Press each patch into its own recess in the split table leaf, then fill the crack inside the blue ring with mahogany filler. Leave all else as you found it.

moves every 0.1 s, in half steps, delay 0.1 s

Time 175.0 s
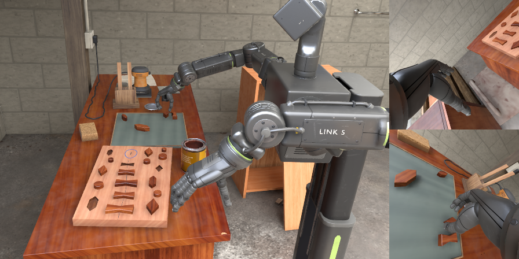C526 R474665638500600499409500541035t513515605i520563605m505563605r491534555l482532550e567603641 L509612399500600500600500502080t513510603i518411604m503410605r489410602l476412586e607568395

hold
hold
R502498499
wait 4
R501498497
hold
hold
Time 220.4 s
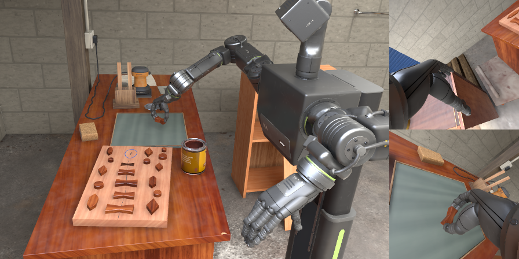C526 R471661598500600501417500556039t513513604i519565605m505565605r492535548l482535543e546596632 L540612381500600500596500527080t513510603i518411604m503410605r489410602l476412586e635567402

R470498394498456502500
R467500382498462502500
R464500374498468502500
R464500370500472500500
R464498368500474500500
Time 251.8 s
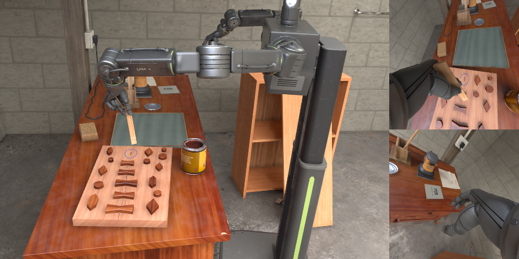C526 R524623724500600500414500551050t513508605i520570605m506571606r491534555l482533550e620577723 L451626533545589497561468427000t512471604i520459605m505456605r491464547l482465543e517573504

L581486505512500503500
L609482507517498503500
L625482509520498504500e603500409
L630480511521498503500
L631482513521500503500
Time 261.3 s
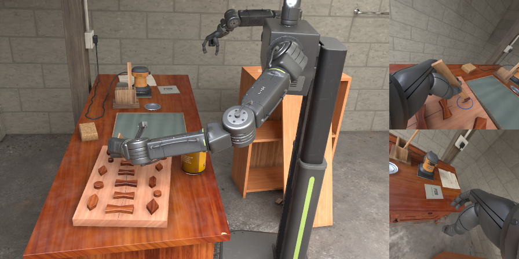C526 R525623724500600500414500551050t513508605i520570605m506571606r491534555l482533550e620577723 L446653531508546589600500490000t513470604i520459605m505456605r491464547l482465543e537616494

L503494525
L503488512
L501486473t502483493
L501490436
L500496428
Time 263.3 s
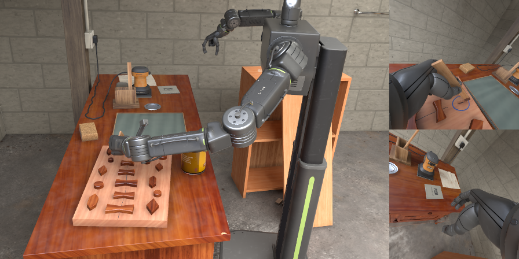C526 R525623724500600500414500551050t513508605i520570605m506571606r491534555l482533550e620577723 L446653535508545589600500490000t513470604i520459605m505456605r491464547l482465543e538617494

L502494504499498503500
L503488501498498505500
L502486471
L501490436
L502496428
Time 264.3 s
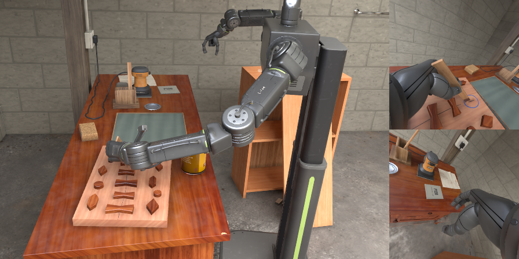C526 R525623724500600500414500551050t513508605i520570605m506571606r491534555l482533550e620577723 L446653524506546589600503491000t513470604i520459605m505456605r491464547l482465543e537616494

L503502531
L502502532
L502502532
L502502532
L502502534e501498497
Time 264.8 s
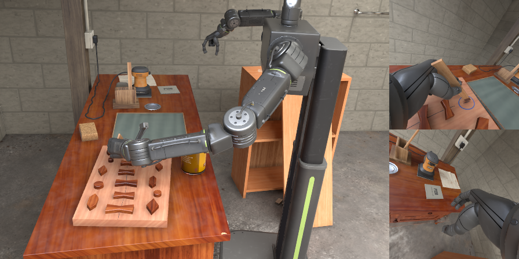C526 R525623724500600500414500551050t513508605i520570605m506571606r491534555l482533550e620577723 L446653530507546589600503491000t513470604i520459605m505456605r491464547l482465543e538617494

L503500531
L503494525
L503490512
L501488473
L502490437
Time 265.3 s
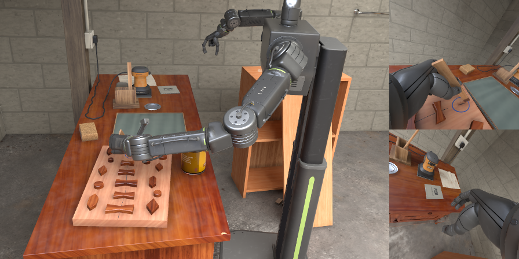C526 R525623724500600500414500551050t513508605i520570605m506571606r491534555l482533550e620577723 L446652535507546588600502491000t512470604i520459605m505456605r491464547l482465543e538617493

L502496428
L501504445
L501508473
L500510496
L502508514
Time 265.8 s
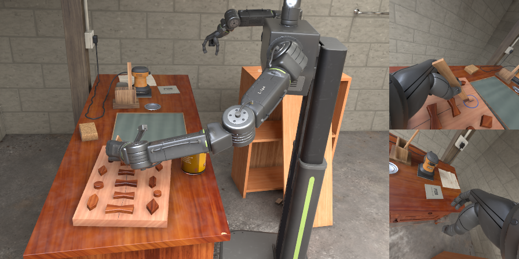C526 R525623723500600500414500551050t513508605i520570605m506571606r491534555l482533550e620577723 L446653524507546588600503491000t512470604i520459605m505456605r491464547l482465543e537616494

L505504524
L505502531
L503502531
L502502532
L502502532
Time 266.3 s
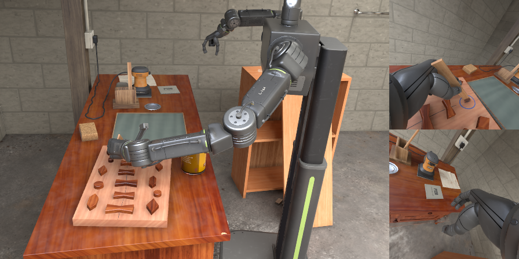C526 R525623724500600500414500551050t513508605i520570605m506571606r491534555l482533550e620577723 L446653529507546589600502491000t513470604i520459605m505456605r491464547l482465543e538617494

L502502532
L503502531
L504502522
hold
hold
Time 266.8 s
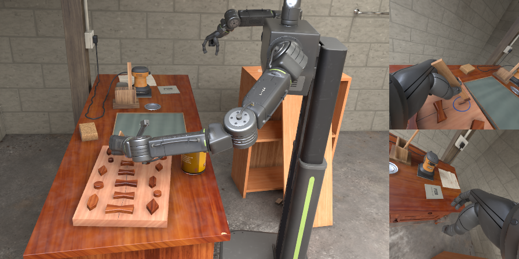C526 R525623724500600500414500551050t513508605i520570605m506571606r491534555l482533550e620577723 L446653534507546589600502491000t513470604i520459605m505456605r491464547l482465543e538618494

hold
hold
L502494504
L502486499498500501500
L502486471e498484492
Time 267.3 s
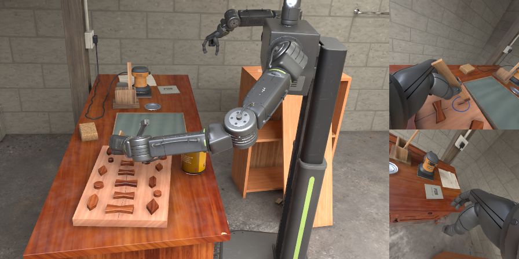C526 R525623724500600500414500551050t513508605i520570605m506571606r491534555l482533550e620577723 L446653535507546589600502491000t512470604i520459605m505456605r491464547l482465543e539617494

L502490437m499507496
L502496428
L501502445
L501508473
L501512497
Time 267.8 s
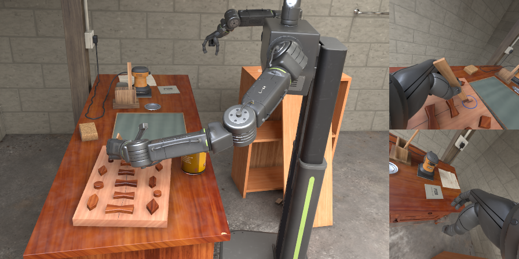C526 R525623723500600500414500551050t513508605i520570605m506571606r491534555l482533550e620577723 L446652524506546588600503491000t512470604i520459605m504456605r491464547l482465543e537616494

L502510514
L504506522
L504502529
L503502531
L502502532
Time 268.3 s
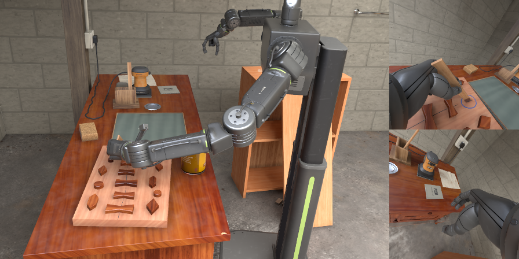C526 R525623724500600500414500551050t513508605i520570605m506571606r491534555l482533550e620577723 L446653528506546589600503491000t513470604i520458605m504456605r491464547l482465543e538617494

L502502532
L502502534
L503500531
L503494525
L503488512
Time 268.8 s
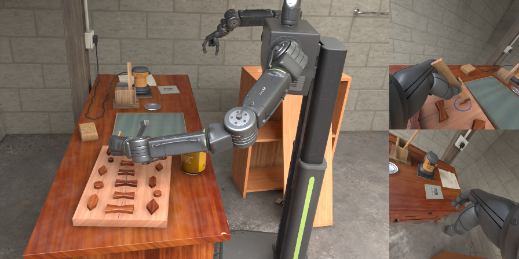C526 R525623724500600500414500551050t513508605i520570605m506571606r491534555l482533550e620577723 L446653534506546588600503491000t513470604i520458605m504456605r491464547l482465543e538617494

L501488473
L500490438
L501496429
L501502445
L503510472
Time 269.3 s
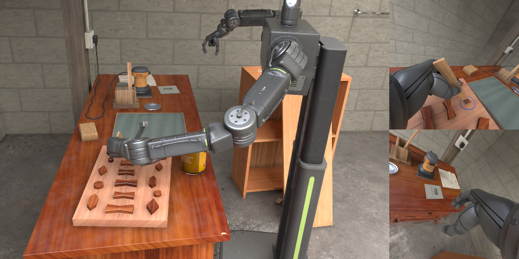C526 R525623724500600500414500551050t513508605i520570605m506571606r491534555l482533550e620577723 L446652526506546588600503491000t512470604i520458605m504456605r491464547l482465543e538616493

L502512495e495498503
L502508514
L503504525
L503502530
L503502531
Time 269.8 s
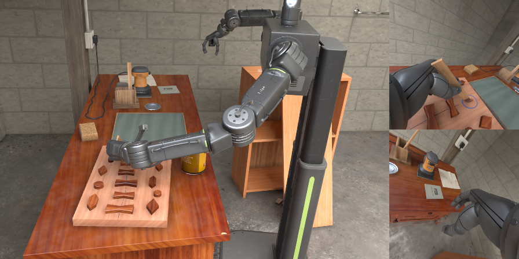C526 R525623724500600500414500551050t513508605i520570605m506571606r491534555l482533550e620577723 L446653526506546588600503491000t513470604i520458605m504456605r491464547l482465543e537616494

L503502531t501483494i497507497
L503502531
L502502534
L503502531
L502502523i499506497
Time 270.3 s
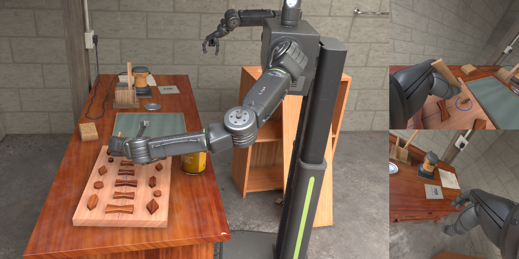C526 R525623724500600500414500551050t513508605i520570605m506571606r491534555l482533550e620577723 L446653533506546589600503491000t512470604i519459605m504457605r491464547l482465543e538617494

hold
hold
hold
L503496503499498503500
L506490499499496503500
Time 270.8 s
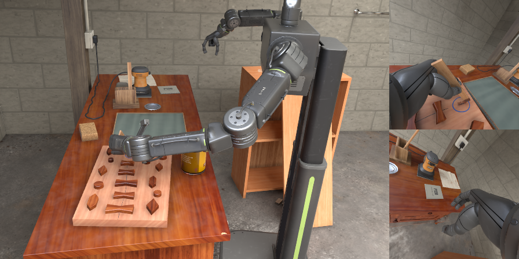C526 R525623724500600500414500551050t513508605i520570605m506571606r491534555l482533550e620577723 L446653535506546589600503491000t512470604i519459605m504457605r491464547l482465543e538617493

L513490470
L515492436
L513496428
L507502444
L504508474
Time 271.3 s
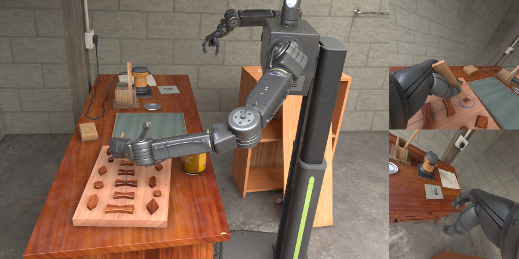C526 R525623724500600500414500551050t513508605i520570605m506571606r491534555l482533550e620577723 L448652526504546588600504493000t511471604i519459605m504457605r491464547l482465543e541616491

L501512497
L502510514
L504506522500500500500
L504502529
L503502531
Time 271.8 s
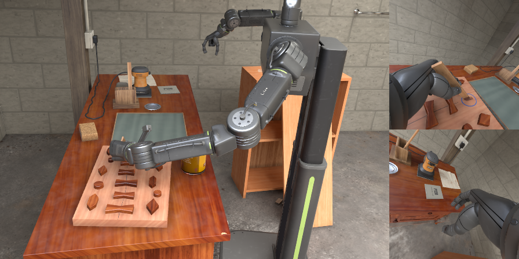C526 R525623724500600500414500551050t513508605i520570605m506571606r491534555l482533550e620577723 L448653526504546589600504493000t512471604i519459605m504456605r491464547l482465543e541617492

L502502532
L502502532e500498500
L502502532e500498500
L502500532e500498500
L503494525e501498497
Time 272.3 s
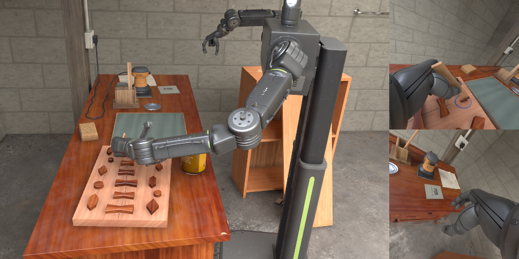C526 R525623724500600500414500551050t513508605i520570605m506571606r491534555l482533550e620577723 L448653533505546589600504493000t512471604i519459605m504457605r491464547l482465543e541617492

L503488512e502494495
L502488475e499490494
L500490438
L501496429
L503502444
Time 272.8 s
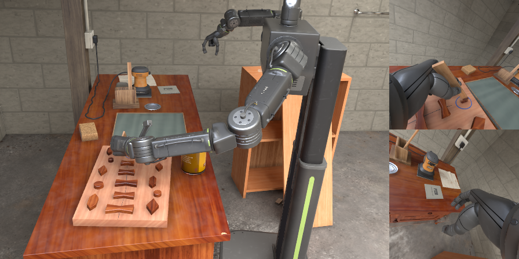C526 R525623724500600500414500551050t513508605i520570605m506571606r491534555l482533550e620577723 L448652527505546589600504493000t511471604i519459605m504457605r491464547l482465543e541616491

L503508472
L502512495
L502508514
L503504525
L503502530
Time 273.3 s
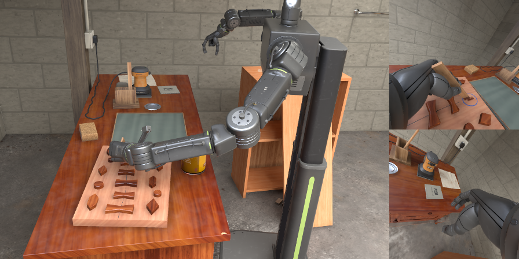C526 R525623724500600500414500551050t513508605i520570605m506571606r491534555l482533550e620577723 L448653525504546589600504493000t512471604i519459605m504457605r491464547l482465543e540616492

L502502532
L502502532
L502502532
L503502531
L503502531
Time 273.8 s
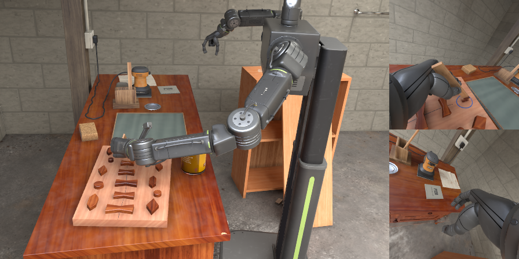C526 R525623724500600500414500551050t513508605i520570605m506571606r491534555l482533550e620577723 L448653531505546589600504493000t512471604i519459605m504456605r491464547l482465543e541617492

L504502522
hold
L502502505
hold
hold
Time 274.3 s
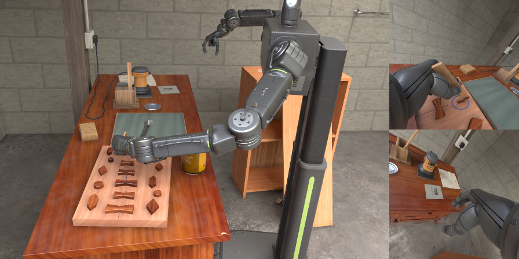C526 R525623724500600500414500551050t513508605i520570605m506571606r491534555l482533550e620577723 L448653535504546589600504493000t512470604i519459605m504456605r491464547l482465543e541618492

L502494504497500497500
L503486501495500494500
L502484471
L502488437497500495500
L502498428
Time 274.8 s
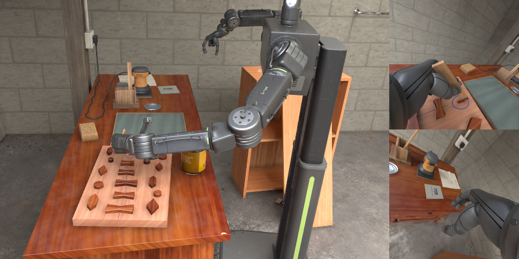C526 R525623724500600500414500551050t513508605i520570605m506571606r491534555l482533550e620577723 L448651531506547588600500493000t511470604i519459605m504456605r491464547l482465543e541615491

L503504444e490492502
L503508472
L502510495
L502508514
L503506525
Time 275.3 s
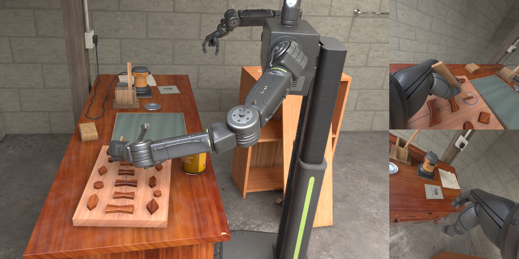C526 R525623724500600500414500551050t513508605i520570605m506571606r491534555l482533550e620577723 L448653524506547588600500493000t512470604i519459605m504456605r491464547l482465543e540615491

L503502530
L503502531
L502502532
L502502534
L502502534
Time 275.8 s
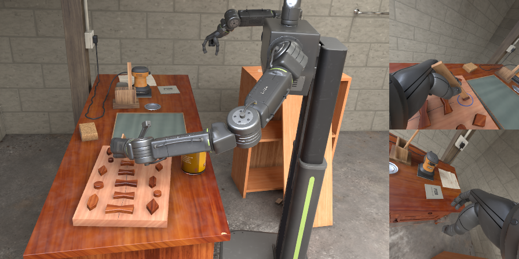C526 R525623724500600500414500551050t513508605i520570605m506571606r491534555l482533550e620577723 L448653530506547588600500493000t512470604i519459605m504456605r491464547l482465543e540616491

L503500531
L503494525
L502490510
L501488473
L500492438
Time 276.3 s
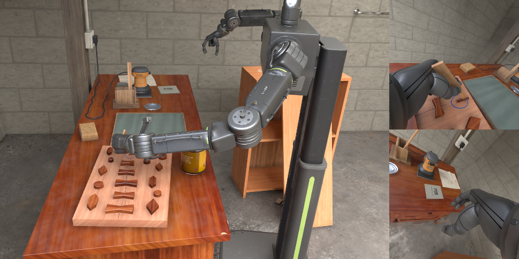C526 R525623724500600500414500551050t513508605i520570605m506571606r491534555l482533550e620577723 L448652535507547588600499493000t511470604i519459605m504456605r491464547l482465543e541616491

L501496429
L504502446
L503508472
L502510495
L502508514
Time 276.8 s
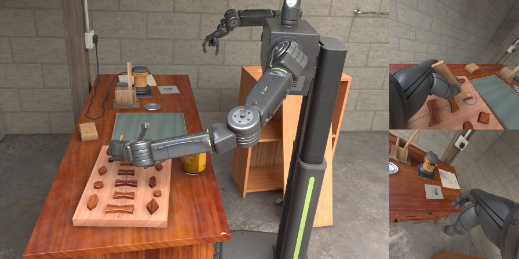C526 R525623723500600500414500551050t513508605i520570605m506571606r491534555l482533550e620577723 L448653524506547588600500493000t511470604i519459605m504456605r491464547l482465543e540615491

L503504525e497500499
L503504530e499498498
L502502532
L502502532
L502502534
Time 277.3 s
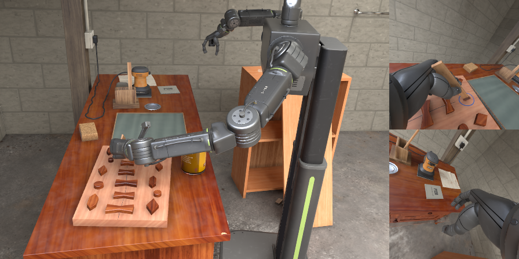C526 R525623724500600500414500551050t513508605i520570605m506571606r491534555l482533550e620577723 L448653529506547588600500493000t512470604i519459605m504456605r491464547l482465543e540615491

L504502533
L503502531
L504502522
hold
L502502505
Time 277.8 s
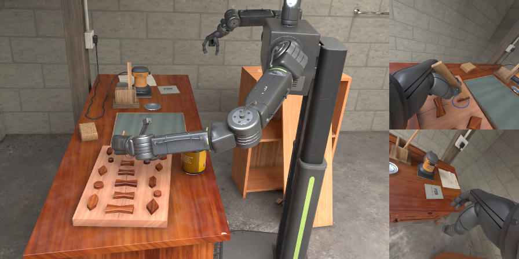C526 R525623724500600500414500551050t513508605i520570605m506571606r491534555l482533550e620577723 L448653534506547588600500493000t512470604i519459605m504456605r491464547l482465543e541616491

hold
hold
L502494504
L501488502
L500488471
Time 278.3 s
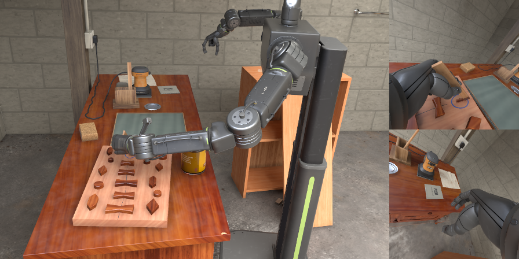C526 R525623724500600500414500551050t513508605i520570605m506571606r491534555l482533550e620577723 L448652535506547588600499493000t512470604i519459605m504456605r491464547l482465543e541615491

L500492438500502500500
L502498428
L504502446
L503508472
L502512495
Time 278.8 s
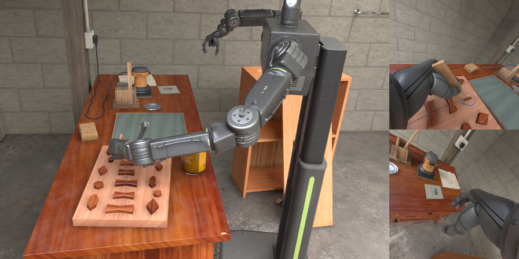C526 R525623723500600500414500551050t513508605i520570605m506571606r491534555l482533550e620577723 L448652524507547588600499492000t511470604i519459605m504456605r491464547l482465543e540615491

L501510513
L503506525
L503502530
L503502531
L502502532
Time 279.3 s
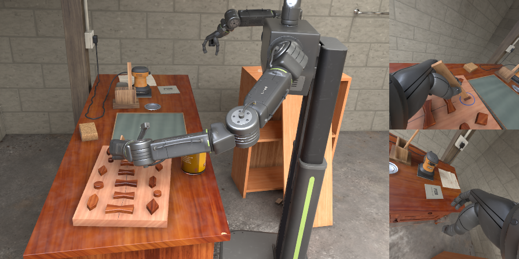C526 R525623724500600500414500551050t513508605i520570605m506571606r491534555l482533550e620577723 L448653528507547588600499492000t512470604i519459605m504456605r491464547l482465543e540616492

L502502534e503496497
L502502534
L503500531
L503496525
L503488512
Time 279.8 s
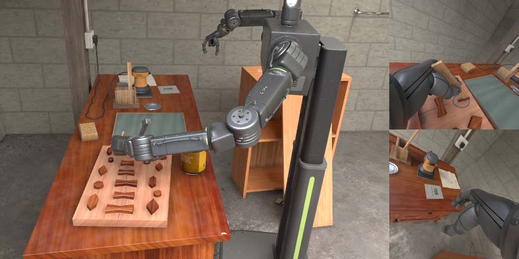C526 R525623724500600500414500551050t513508605i520570605m506571606r491534555l482533550e620577723 L448653534507547588600499492000t512470604i519459605m504456605r491464547l482465543e540616492

L501488473
L500490438
L501496429
L503504444
L503510472
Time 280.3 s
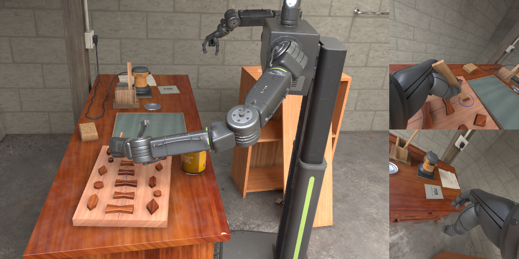C526 R525623724500600500414500551050t513508605i520570605m506571606r491534555l482533550e620577723 L448652525507547588600499492000t511470604i519459605m504456605r491464547l482465543e540615491

L502512495
L502508514
L503504525
L503504531
L503502531
